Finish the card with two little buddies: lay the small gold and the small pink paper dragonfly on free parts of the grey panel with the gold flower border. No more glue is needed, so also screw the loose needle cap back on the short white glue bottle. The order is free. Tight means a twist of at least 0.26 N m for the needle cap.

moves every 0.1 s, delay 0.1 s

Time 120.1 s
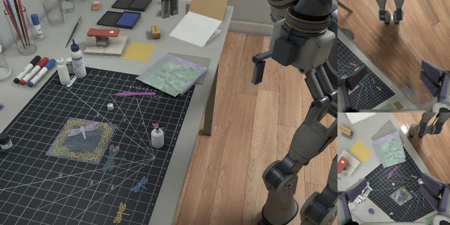C542 R493593457500600500560500420120e552557432 L555598370500600500560500420120e615558344

hold
R500501500
R500504501501500498500
R499511502502500496500e496501503
R498518502502500493500e494500506
R498524502503500491500e491501507
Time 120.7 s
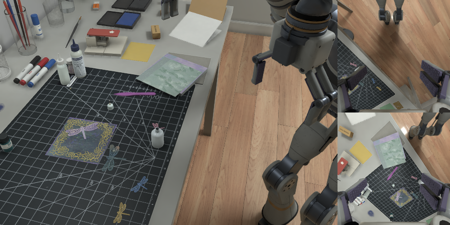C542 R493595457502600502560500420120e552557432 L555598370500600500560500420120e615559344

R498529502504500490500e489503507
R498535502506498489500e487504509
R498538500506496488500e486504511
R497539497506495489500e485504513
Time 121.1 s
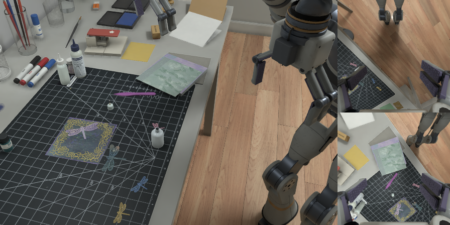C542 R492607458517598508560496420120e547558435 L555598370500600500560500420120e615559344

R496540493505493490500e484505514
R495540488504491493500e485506514
R493537482503489496500e486505515
R491534476501489499500e486506515
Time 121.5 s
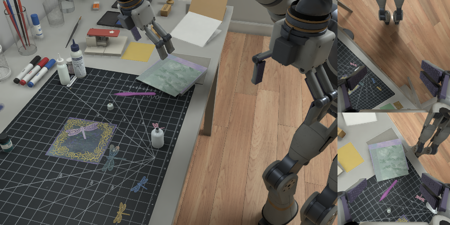C542 R491624456530594518567492426120e540561441 L555598370500600500560500420120e615558344

R489528470498488502500e487505516
R487525465495488505500e488504518
R484517461492489508500e489504517
R482509457489491510500e490504517
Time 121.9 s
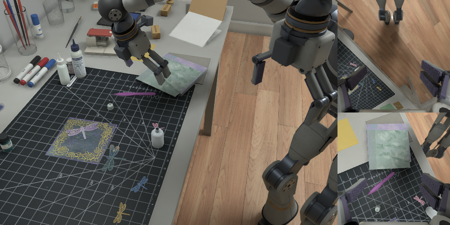C542 R486637444526594522578493438120e534564447 L555598370500600500560500420120e615559344

R482502455487493511500e491503517
R481494456486495512500e492502516
R481488459485497512500e494501516
R482484463485498511500e494502515
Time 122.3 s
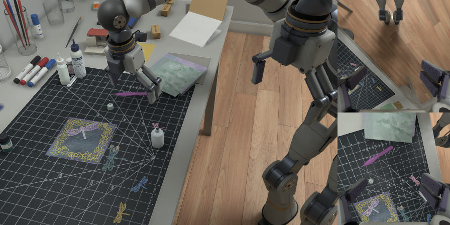C542 R478638424508599507586497449120e530566455 L555598370500600500560500420120e615558344

R484481468486499510500e495501514
R486481474488500509500e497501512
R488483480490501508500e498500510
R491487486492501505500e498500507
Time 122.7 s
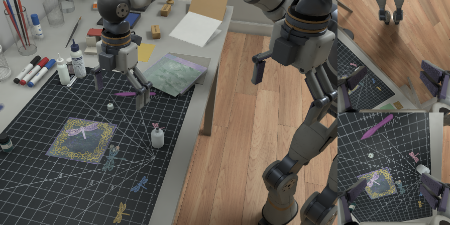C542 R472631413495599490587499450120e528567458 L555598370500600500560500420120e615559344

R495491492495501503500e499499505
R498496496
R500500499
hold
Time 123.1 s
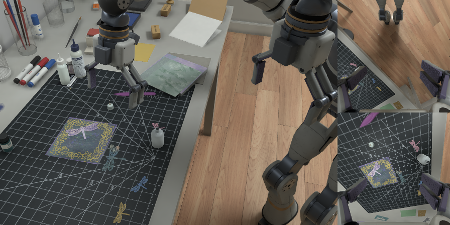C542 R469627409490598483586500448120e528567460 L555598370500600500560500420120e615558344

hold
R500503490498499501460 L494510499499502505460
R500507479495498503460 L488521498498504510460
R501511466492497504460 L483530497497506514460
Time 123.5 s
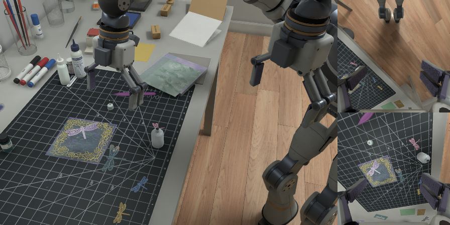C542 R469629405488597480586500450120e528568459 L553602370493600499557503418120e616559341

R502514457490496505500 L480533497497507517500
R502515451488495506500 L479534498497508518460e507515481
R503514449487495506460 L479533499497508518460e506516482
R504512448486496506460 L480530500497508518472e506515484
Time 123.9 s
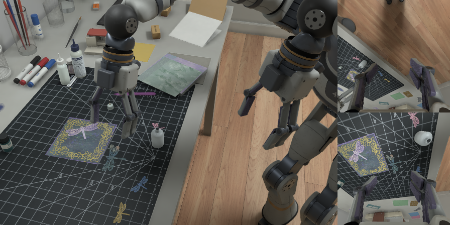C542 R470634388484593467589500455080e527570455 L546614369473596496548510413080e618563336

R505511448486496506460 L482527501497508518500e506513486
R506511449487495506460 L483525502497508518500e504513488
R507510448486495506460 L482524503497508519500e502515489
R508509448486495505500 L482523504497507519500
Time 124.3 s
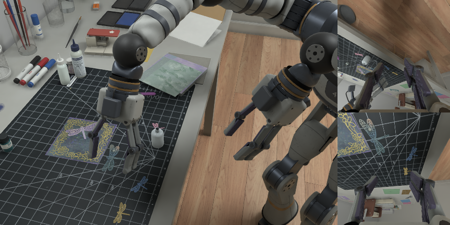C542 R472639364479583448592499462073e527578445 L537627370446584496532516407052e620570330

R508508451487496505460 L482521505497508518500
R507512462489497504467 L482519506497508518500
R505516475492498503500 L483517507497508518500
R502519486495498502500 L484517508497508519500
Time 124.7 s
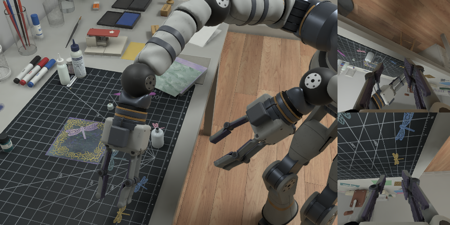C542 R475643349478574436594499466040e527585439 L530634372429570499519518404052e619576327

R501518494 L485516509497508519500
R500512499 L488516510497508518500
L491515511497508518500e498549491
L495510512498507514500e504561490
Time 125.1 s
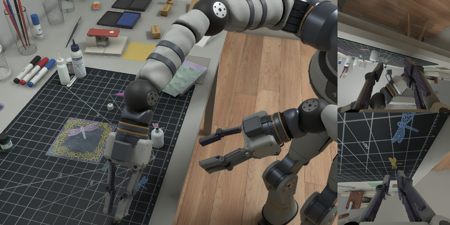C542 R475650347478572434594499467018e527591437 L524642376412547507501516401052e616595323

L498506507499504509500e510571493
L498503509499503507500e513586502
L498500507499503507500e518599516
L499503501499502506500e523606534
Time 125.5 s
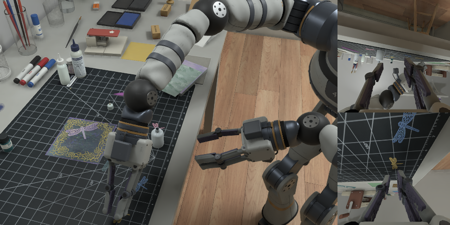C542 R475649347478572434594499467018e527591438 L523643381408538512493514401052e620628324

L499503499499501506500e522597551
L500506497499500507500e523589570
L503509499499501508500e526580589
L507511500498501510500e529554572
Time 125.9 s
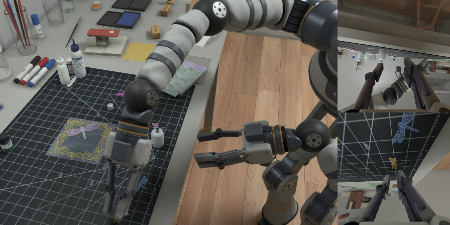C542 R475649347478572434594499467018e527591438 L524645381406530515488512401052e630665350

L510510505498502512500e530527536
L515507511497504514500e535513510
L520506516497506516500e539509502
L522505516497507516500e537505499
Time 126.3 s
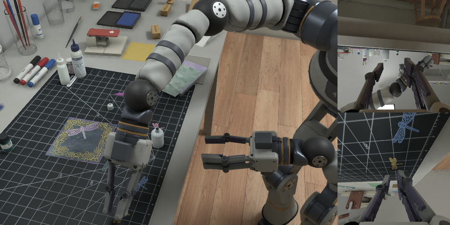C542 R475649347478572434594499467018e527591438 L529648384403515518482506402052e640672358

L519505514498506514500e530503500
L511502508499504508500e517502501
Le506500500
hold
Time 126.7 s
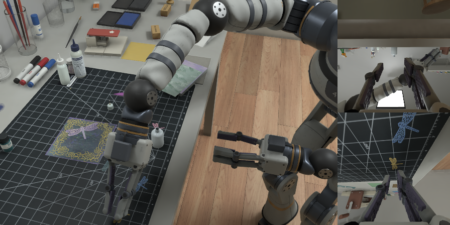C542 R475649347478572434594499467018e527591438 L535649389403500525475500403052e652674359

L500500500500500500500
L500501500
hold
Re497504503 Le500501500
Re495508505
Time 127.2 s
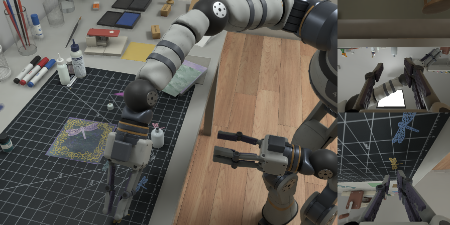C542 R475649347478572434594499467018e527591437 L535649389403500525475500403052e652673359

R500500500e494511506
Re495511507
Re495512506
Re495515507
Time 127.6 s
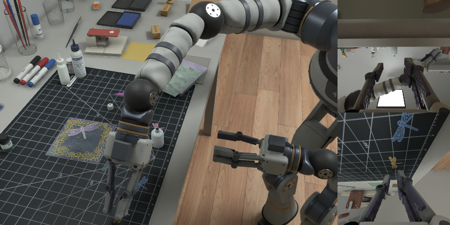C542 R475649347478572434594499467018e524596441 L535649389403500525475500403052e652673359

hold
R499499500
hold
hold
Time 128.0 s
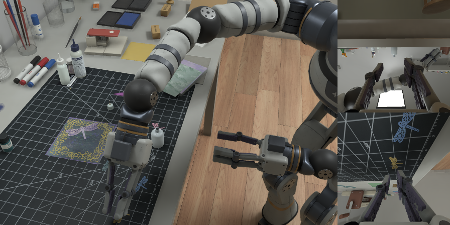C542 R475649347478572434594499467018e523598441 L535649389403500525475500403052e652674359

hold
R501502500
R501504499500500499500
R501505499
R502505499499499499500
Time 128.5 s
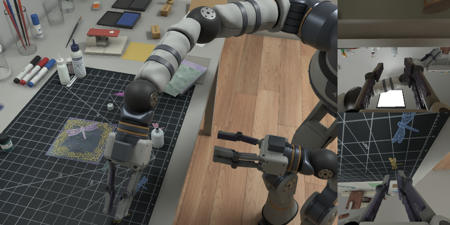C542 R476650346478572434594498467018e524599441 L535649389403500525475500403052e652674359

R501504500
R500504500500500499500
hold
R501502500
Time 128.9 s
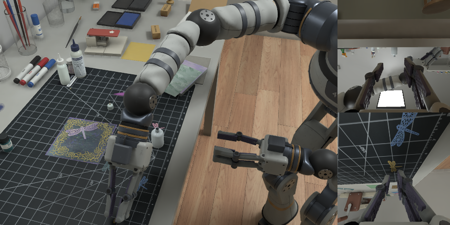C542 R476652346479572433595497468018e523600441 L535649389403500525475500403052e652674359

R500502500
R500502500
R500502500
R500502500
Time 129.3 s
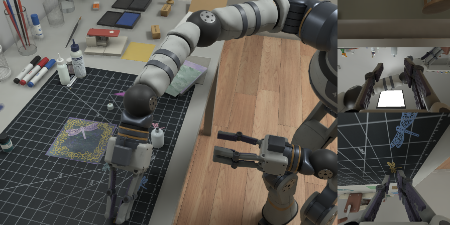C542 R476653346480572434595497468018e524600441 L535649389403500525475500403052e652674359

R500500500
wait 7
R500501500
hold
R499502500
R498502501
R497502501
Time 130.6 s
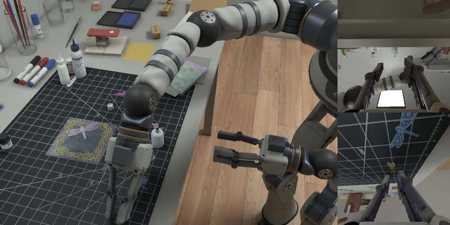C542 R476653346480572433595497468018e524600441 L535649389403500525475500403052e652674359

R496501502500501500500
hold
R496501501
R496501501
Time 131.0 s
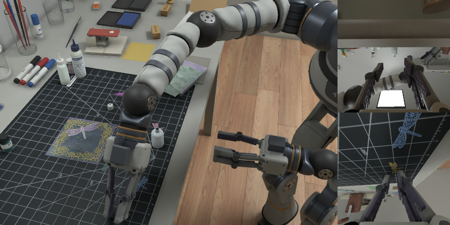C542 R475653347479572433594496467018e524601441 L535649389403500525475500403052e652674359

R496501501
R496501501500501501500
R496501501
R497502501
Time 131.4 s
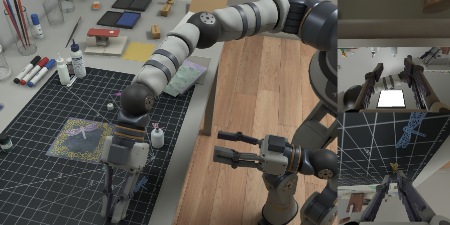C542 R474653347478572434594497466018e524601440 L535649389403500525475500403052e652674359

hold
hold
R499501500501501500500
R500501499501502500500
R501501497500503500500
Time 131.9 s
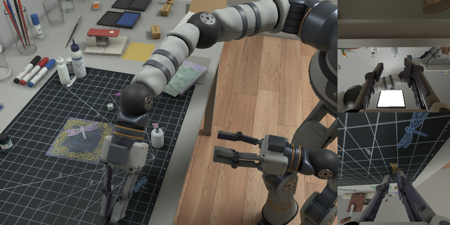C542 R473653347478572434594497466018e524601440 L535649389403500525475500403052e652674359

R502501496500504500500
R501501495500504500500
R500501495500504500500
R498501495500503500500
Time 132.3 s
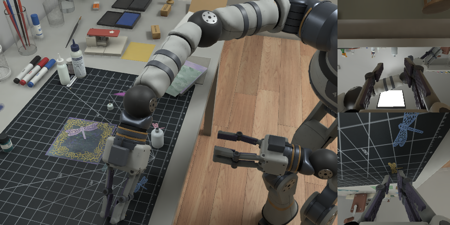C542 R474653346475572435592497461018e524600439 L535649389403500525475500403052e652674359

R497501497500503500500
R496501499500504500500
R495501500500504501500
R494501500500504501500
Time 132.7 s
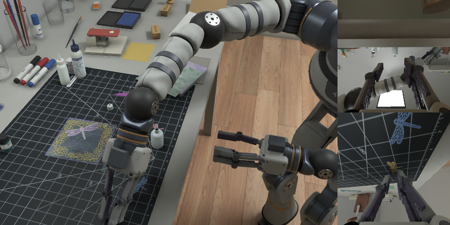C542 R473653345472572437590496456018e525599437 L535649389403500525475500403052e652674359

R495501501500504500500
R495501502500504500500
R496501502500503500500
R495501502500503500500
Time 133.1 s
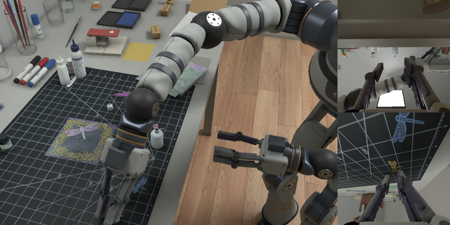C542 R471653346468572438587497451018e526599437 L535649389403500525475500403052e652674359

R495501502500504500500
R495501502500504501500
R496501502500503501500
R496501502500503500500
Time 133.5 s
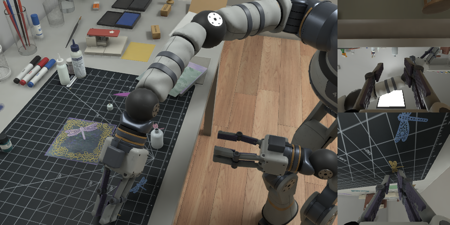C542 R469653347465572440585497447018e526598436 L535649389403500525475500403052e652674359

R495501503500504500500
R496501502
R498501501500502500500
hold
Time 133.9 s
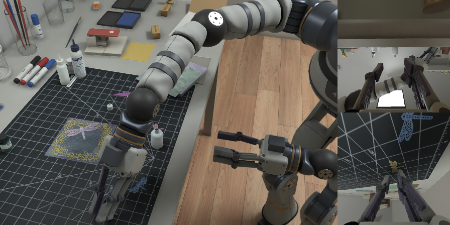C542 R467653348462572441582497443018e526597436 L535649389403500525475500403052e652674359

hold
hold
R498501500
R496501501501502500500
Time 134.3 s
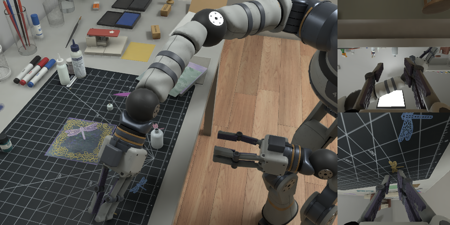C542 R467653348462572441582496442018e526597436 L535649389403500525475500403052e652674359

R496501502
R496501503500503500500
R495501504500503500500
R496501504500503500500
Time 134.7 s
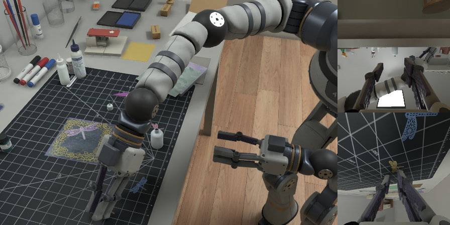C542 R466653349460572443579496439018e527597436 L535649389403500525475500403052e652674359

R496501505
R496501505500502501500
R496501505500503501500
R497501504500503500500
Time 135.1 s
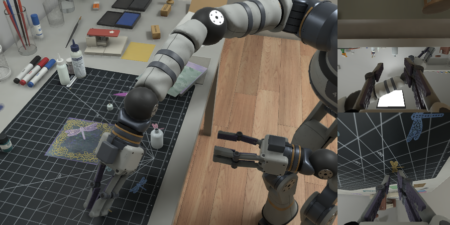C542 R464653351457571445577497436018e526596437 L535649389403500525475500403052e652674359

R497501504501503500500
R496500505501503500500
R497500505
R497501505500502500500
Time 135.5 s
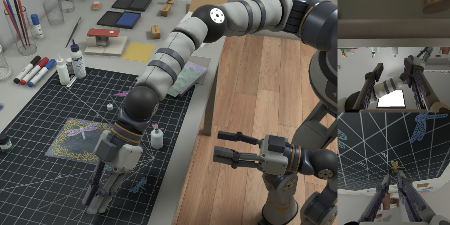C542 R463653352455572447575497434018e526595437 L535649389403500525475500403052e652674359

R497501504500503500500
R497500505500503500500
R497501505500503500500
R497501505500503500500
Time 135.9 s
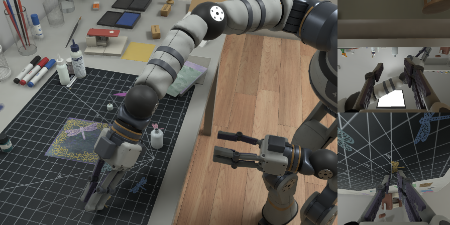C542 R462653355453571448572497431018e526593438 L535649389403500525475500403052e652674359

R498501505501503500500
R498501505501503500500
R498501505
R498501505500502500500
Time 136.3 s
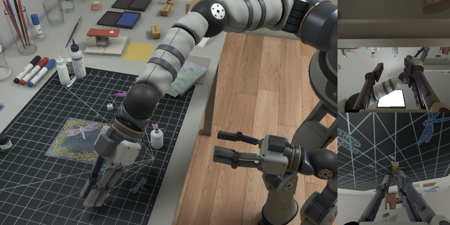C542 R461653356451572450569497428018e526592438 L535649389403500525475500403052e652674359

R498501506500503500500
R498501506500503500500
R498501506501503500500
R498501505501503500500
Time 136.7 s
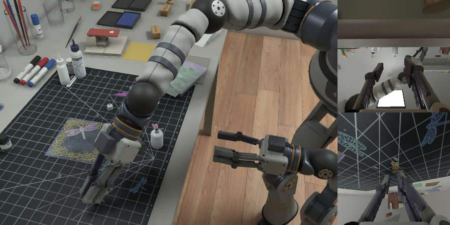C542 R460653359450571451567496426018e526590439 L535649389403500525475500403052e652674359

R498501505
R499501505500502500500
R499501504500502500500
hold
